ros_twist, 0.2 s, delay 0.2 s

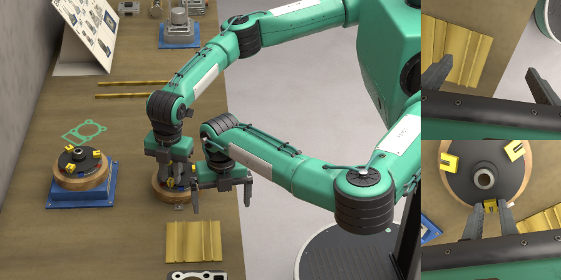R 671 139 71, -1 0 -100, -92 40 1, 23. L 556 263 83, 0 0 -100, -99 -10 0, 110. Camera 656 1341 1082, -6 -80 -60, -100 8 -1

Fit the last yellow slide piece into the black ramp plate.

right_twist: {linear: {x: -0.005, y: -0.008, z: 0.124}, angular: {x: 0.00, y: 0.00, z: 0.00}}
right_gripper: {position: 0.023}
left_twist: {linear: {x: 0.000, y: 0.000, z: 0.000}, angular: {x: 0.00, y: 0.00, z: 0.00}}
left_gripper: {position: 0.110}
